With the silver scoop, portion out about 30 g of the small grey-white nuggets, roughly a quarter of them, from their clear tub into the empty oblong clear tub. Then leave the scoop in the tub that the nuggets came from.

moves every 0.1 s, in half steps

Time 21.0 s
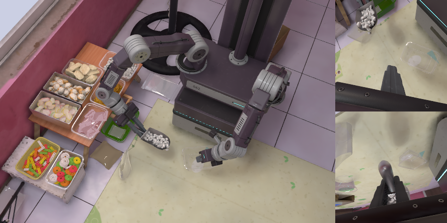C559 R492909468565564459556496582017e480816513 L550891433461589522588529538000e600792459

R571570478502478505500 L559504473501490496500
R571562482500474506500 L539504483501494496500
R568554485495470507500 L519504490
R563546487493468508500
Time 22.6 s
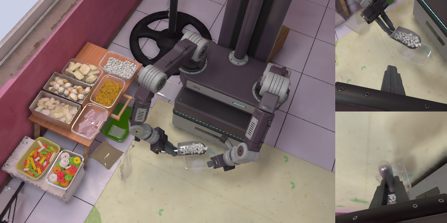C559 R527934462568573491498514599017e497829488 L560891429461590521586527543000e604792457

hold
hold
R498504499
R496504499
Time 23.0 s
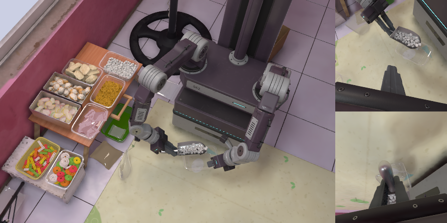C559 R527934462568573491498514599017e497829488 L560891429461590521586527543000e604792457

hold
hold
hold
R500504496497498501500
R502502490495494502500
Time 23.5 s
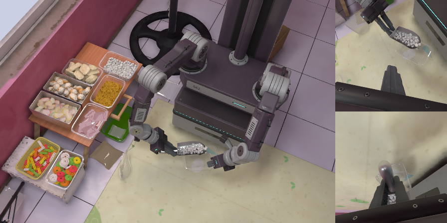C559 R527934461567573491497515599017e497829488 L560891429461590521586527543000e604792457

R503502482492488505500
R503502475486484510500
R504502472482482513500
R506500468482480513500
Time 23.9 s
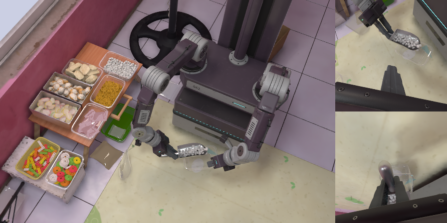C559 R528934457563577491485523596017e500827486 L560891429461590521586527543000e604792457

R508498469481478512500
R509498469481478512500
R513498471480478514500
R513496471480478514500
